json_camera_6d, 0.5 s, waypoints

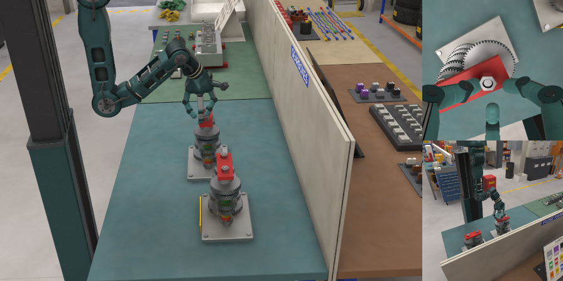R -35 -84 1528, 3 86 50, -83 31 -47, 32, tips 0 -25 152, 21 12 152, -21 12 152. Base. Camera 914, -4 -87 -50
{"arm": {"position": [-0.035, -0.084, 1.528], "rotation": [0.564, 0.398, -0.723, -0.825, 0.308, -0.474], "gripper": 0.032, "thumb": [0.000, -0.025, 0.152], "index": [0.021, 0.012, 0.152], "middle": [-0.021, 0.012, 0.152]}, "base": [0.000, 0.000, 0.000]}

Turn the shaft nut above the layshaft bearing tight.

{"arm": {"position": [-0.009, -0.075, 1.512], "rotation": [0.563, 0.398, -0.724, -0.826, 0.305, -0.475], "gripper": 0.031, "thumb": [0.000, -0.023, 0.153], "index": [0.021, 0.012, 0.152], "middle": [-0.021, 0.011, 0.152]}, "base": [0.000, 0.000, 0.000]}
